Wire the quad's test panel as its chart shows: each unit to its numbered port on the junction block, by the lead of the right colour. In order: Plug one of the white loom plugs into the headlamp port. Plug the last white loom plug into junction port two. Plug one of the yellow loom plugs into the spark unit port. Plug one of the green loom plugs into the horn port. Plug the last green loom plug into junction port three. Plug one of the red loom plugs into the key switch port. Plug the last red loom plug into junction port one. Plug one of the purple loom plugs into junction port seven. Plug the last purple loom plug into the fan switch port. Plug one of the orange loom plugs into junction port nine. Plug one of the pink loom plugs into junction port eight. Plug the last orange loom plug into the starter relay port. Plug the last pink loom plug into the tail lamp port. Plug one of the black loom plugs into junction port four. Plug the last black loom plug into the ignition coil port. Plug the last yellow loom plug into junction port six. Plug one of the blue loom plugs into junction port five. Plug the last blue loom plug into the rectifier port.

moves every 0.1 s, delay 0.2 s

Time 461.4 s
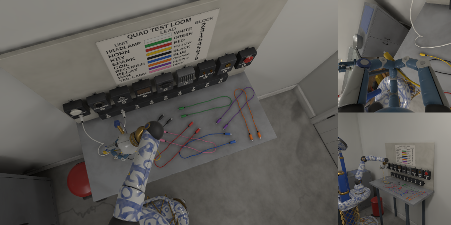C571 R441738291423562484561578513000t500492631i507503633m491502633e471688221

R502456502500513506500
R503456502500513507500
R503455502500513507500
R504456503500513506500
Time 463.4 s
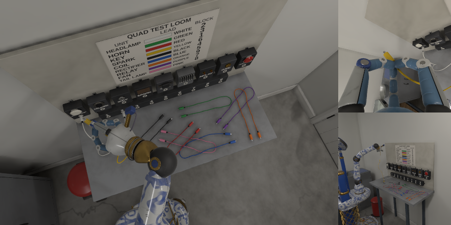C571 R446665297418535546530594483000t500492631i507503633m491502634e481683199

R502482501502505502500
R501481502501505503500
R502479502502506503500
R503475502502507503500
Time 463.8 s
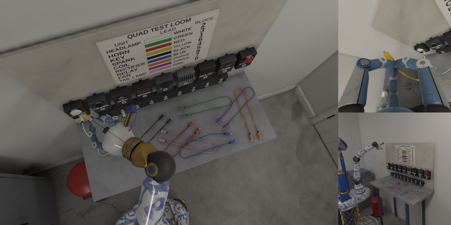C571 R447657298421531553526595482000t500493631i507503633m491502634e481683199

R503470501503508503500
R502467503503509503500
R502468503503509503500
R502478502502506503500
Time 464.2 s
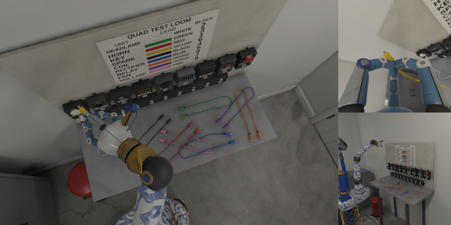C571 R448645299426526562520596483000t500493631i507503633m491502634e480683202

R501489501502503502500
R501496500
hold
hold
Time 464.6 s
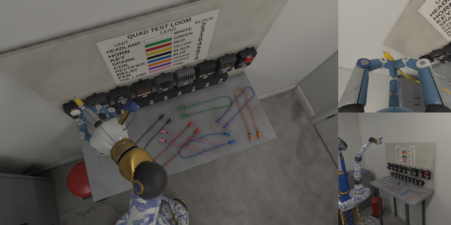C571 R449637300431523569516597484000t500493631i507503633m491502634e479683204

hold
hold
hold
hold
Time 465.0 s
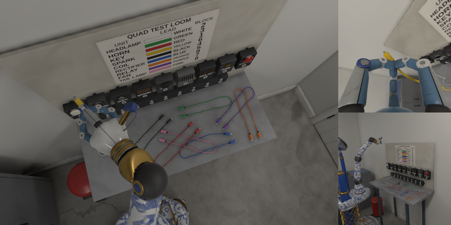C571 R449637300431522569516597484000t500493631i507503633m491502634e479683204

hold
hold
hold
hold
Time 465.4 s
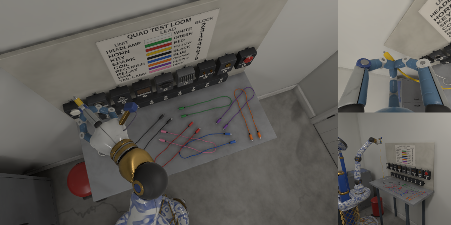C571 R449637300431522569516597484000t500493631i507503633m491502634e479683204

hold
hold
hold
hold
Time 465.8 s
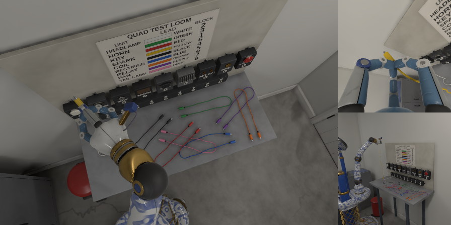C571 R449637300431522569516597484000t500493631i507503633m491502634e479683204

hold
hold
hold
hold
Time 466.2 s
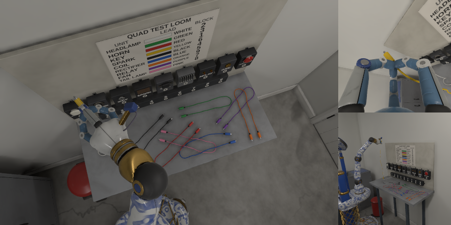C571 R449637300431522569516597484000t500493631i507503633m491502634e479683204

hold
hold
hold
hold
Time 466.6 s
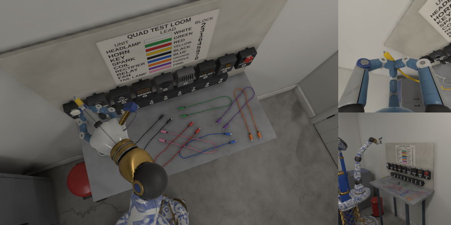C571 R449637300431522569516597484000t500493631i507503633m491502634e479683204

hold
hold
hold
hold
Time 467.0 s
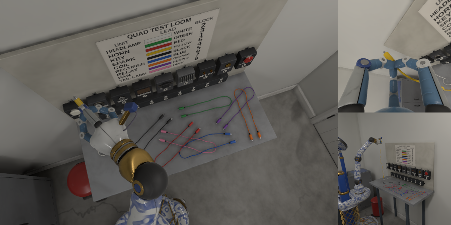C571 R449637300431522569516597484000t500493631i507503633m491502634e479683204

hold
hold
hold
hold
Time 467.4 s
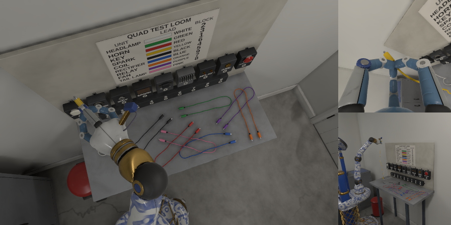C571 R449637300431522569516597484000t500493631i507503633m491502634e479683204

hold
hold
hold
hold
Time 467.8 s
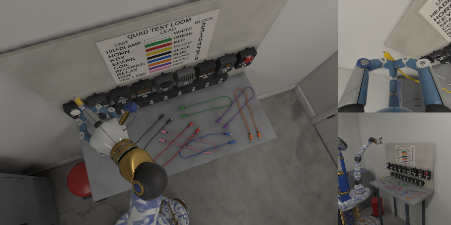C571 R449637300431522569516597484000t500493631i507503633m491502634e479683204

hold
hold
hold
hold
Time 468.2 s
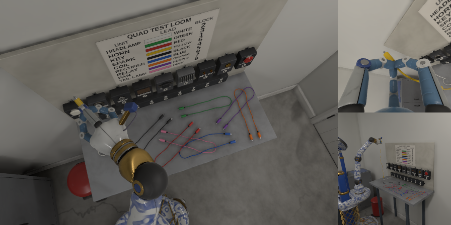C571 R449637300431522569516597484000t500493631i507503633m491502634e479683204

hold
hold
hold
hold
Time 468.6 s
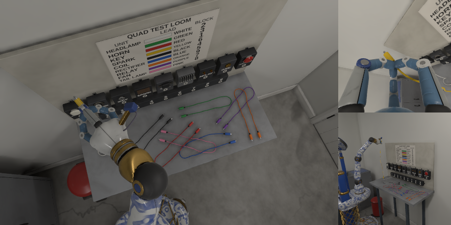C571 R449637300431522569516597484000t500493631i507503633m491502634e479683204

hold
hold
hold
hold
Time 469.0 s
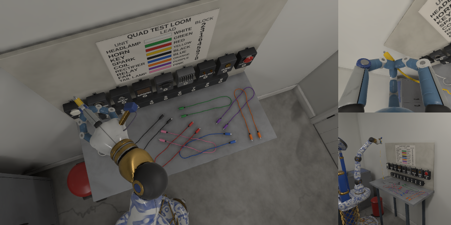C571 R449637300431522569516597484000t500493631i507503633m491502634e479683204

hold
hold
hold
hold
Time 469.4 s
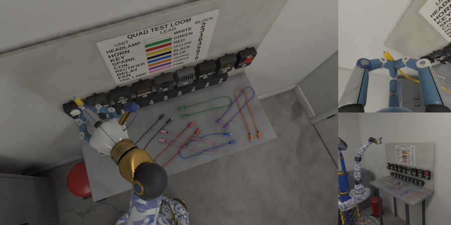C571 R449637300431522569516597484000t500493631i507503633m491502634e479683204

hold
hold
hold
hold
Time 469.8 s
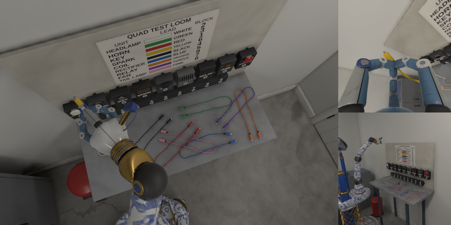C571 R449637300431522569516597484000t500493631i507503633m491502634e479683204

hold
hold
hold
hold
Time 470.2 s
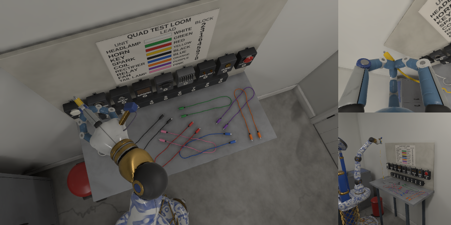C571 R449637300431522569516597484000t500493631i507503633m491502634e479683204

hold
hold
hold
hold
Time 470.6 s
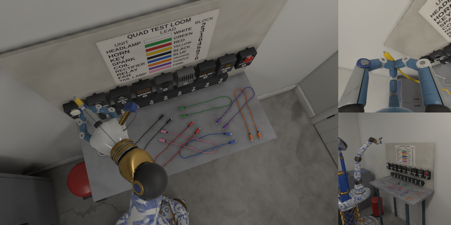C571 R449637300431522569516597484000t500493631i507503633m491502634e479683204

hold
hold
hold
hold
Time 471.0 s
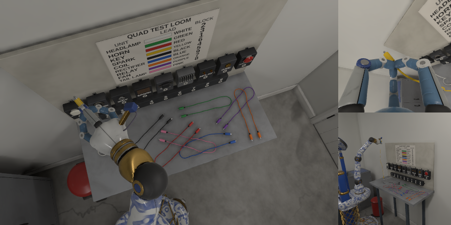C571 R449637300431522569516597484000t500493631i507503633m491502634e479683204

hold
hold
R497500499
R494500498499500500500
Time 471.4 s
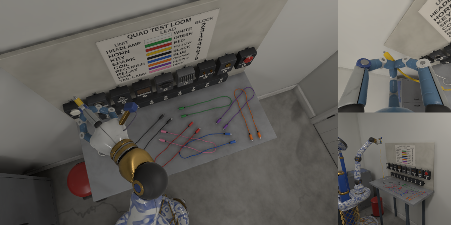C571 R449637300431522569516597484000t500493631i507503633m491502634e479683204

R491500496
R488501495499500499500
R485502492498500499500
R483502491498500499500
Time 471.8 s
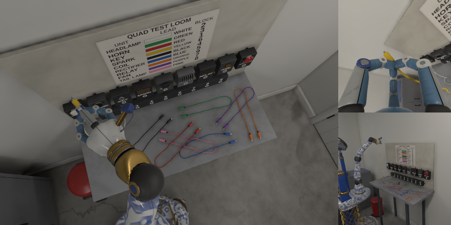C571 R446637299431523568516597483000t500493631i507503633m491502634e479683202

R480503490498500499500
R476504489497500499500
R473506487496500499500
R472508486496501499500
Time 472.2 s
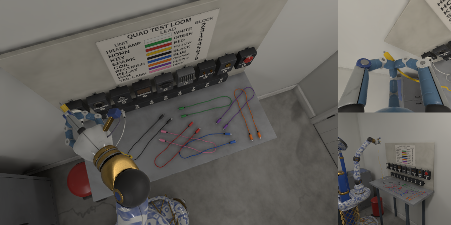C571 R438639295431526568517596480000t500493631i507503633m491502633e480683197

R472513484495501499500t500515488m525489475
R473520483494500498500e511500486
R482531485492500498500e514501482
R494540489491500499500e512502477
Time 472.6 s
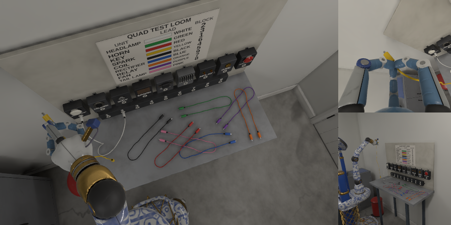C571 R425644288433532567519595474000t500493631i506503633m491502634e483683191

R507545493491500500500e507503474
R515548497491500500500e505503476
R520548501491501499500e507503482
R523548504491501500500
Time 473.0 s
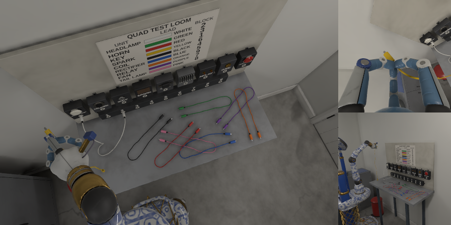C571 R424662284433540563519591462000t500493631i506504633m491502634e487684180

R523547505491501501500
R523546506490501501500
R523546508490502501500
R524547511490502502500
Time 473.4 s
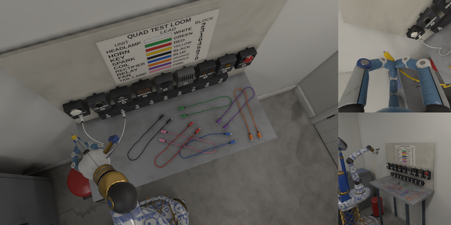C571 R434683285433547558517585451000t500493631i506504633m491502634e491685175

R525546512489502503500
R525545513489502504500
R525545515489503505500
R525543517490503505500
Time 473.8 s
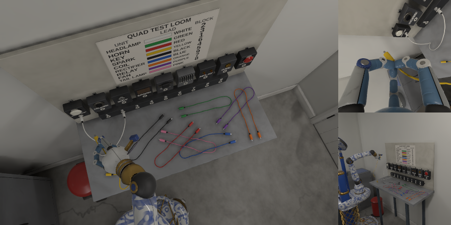C571 R445704290432552552512577438000t500493631i506504633m491502634e491684178

R526542519490503506500
R527541522490504507500
R527539525490504507500
R526537528491504507500
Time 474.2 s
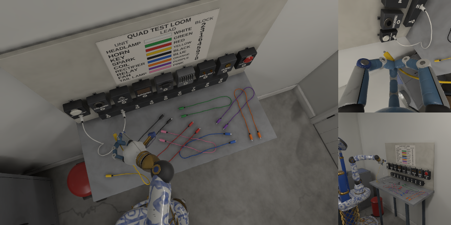C571 R456723298429553546502567426000t500493631i506504633m491502634e485683191

R525536531492504508500
R524534534493505508500
R523533537494505508500
R521532538494505509500i476486474
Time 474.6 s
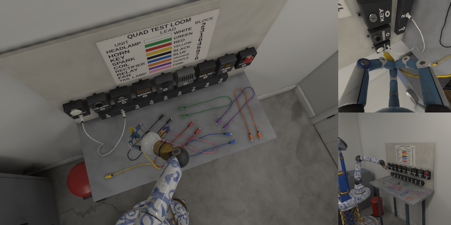C571 R467739310425551543490556418000t500493631i506504633m491502634e476687218

R520531539494505509500e503532557
R518529539495505509500
R512523537496504507500
R506517534498503505500
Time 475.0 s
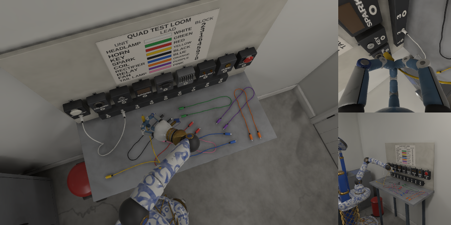C571 R476753327422545543478545414000t500493631i506503633m491502634e477701243

R498511531499503503500
R494507527
R494503518
R496500509
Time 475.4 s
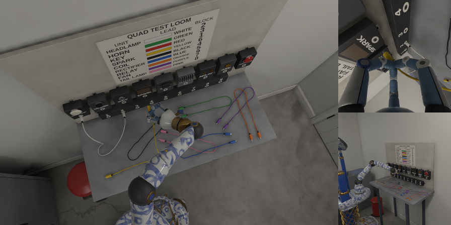C571 R478760342421542544472540413000t500493631i506503633m491502633e480711254

hold
hold
hold
hold
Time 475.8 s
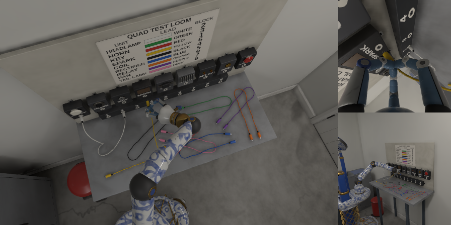C571 R477761345421541545472541413000t500493631i506503633m491502633e480711255

hold
hold
hold
R499499500
hold
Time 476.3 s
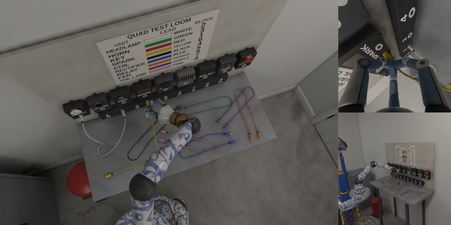C571 R477761345421541545472541413000t500493631i506503633m491502633e480711254

R500500500
R500500500500500501500
hold
R500500500500499500500
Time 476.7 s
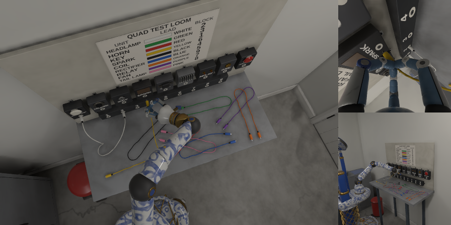C571 R476761345421541545471541413000t500493631i506503633m491502633e480711254

R499499504500498500500
R498499509499496500500
R497499510498496500500
R498500509498496500500
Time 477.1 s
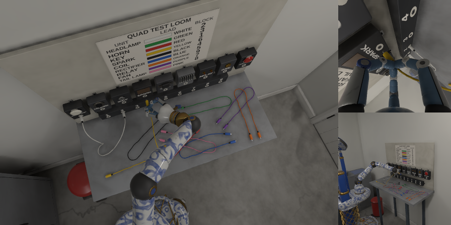C571 R476761347419541542474540412000t500493631i506503633m491502634e481714256

R497499506
R496500504
R496499503
R497500503
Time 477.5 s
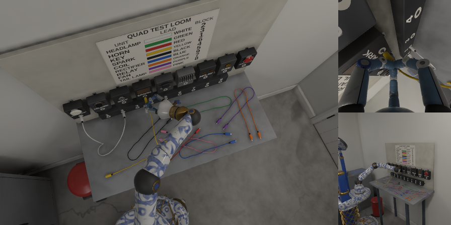C571 R474761350418542538478538410000t500493631i506503633m491502634e483717259

R498500504t500515488
R498500504
hold
hold
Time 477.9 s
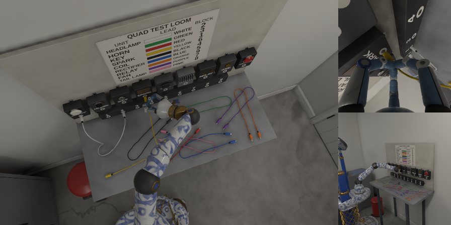C571 R474760351418542538478538410000t500493631i506504633m491502634e483718259

Ri475486474
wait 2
R499501505
R498501507
R497501508m525488474
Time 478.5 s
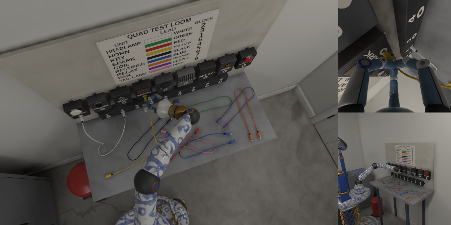C571 R474760351418542539478538410000t500493631i506504633m491502634e483718260

R496500508i475485474
hold
R497501506
hold
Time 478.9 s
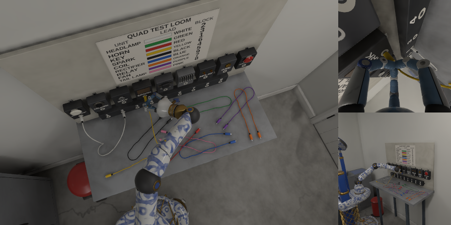C571 R474760352418542538478538410000t500494631i506505634m491503634e483719260

R496501506t500514488
hold
Rm526487474
R497501502
R498501500
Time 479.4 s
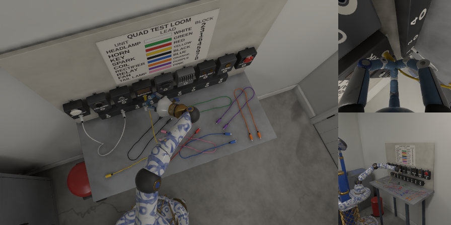C571 R474760353418542538478538410000t500494630i506505634m491504634e484720261

R498500499
R499500499
hold
hold
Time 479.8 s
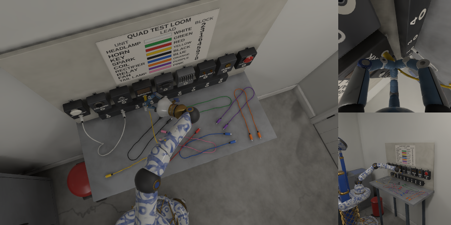C571 R474761352418542539477538410000t500494631i506504634m491503634e483719260

hold
Rt500513489i478486476m523489476
R500500500t500502496i490494488m511496488
R501500499t500490501i506503497m496504497
R501499498t500486502i512507499m491508499
R503498496t500486503i513508500m489510500
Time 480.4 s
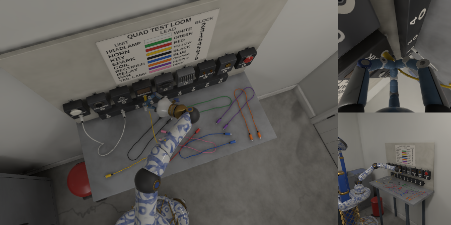C571 R474761352418542539477538410000t500492630i506504633m491502633e483719260

R506497494t500493501i509506501m492506501
R510495494i503502501m497502501
R513493493t500501500
R515492493
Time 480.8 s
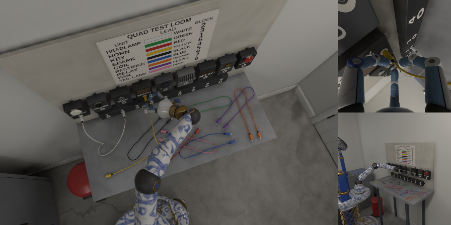C571 R476760350418542539477538411027t500478632i519511632m481511632e484717259

R515492494
R510494496
R504497498
hold
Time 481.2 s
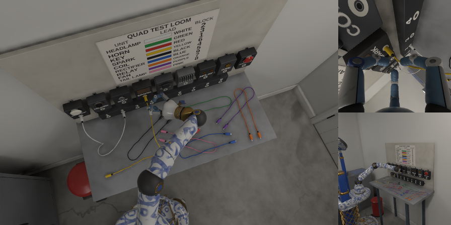C571 R482757348418542539477538410026t500479632i519511633m481511633e487717258

R501499500
hold
hold
R503500489
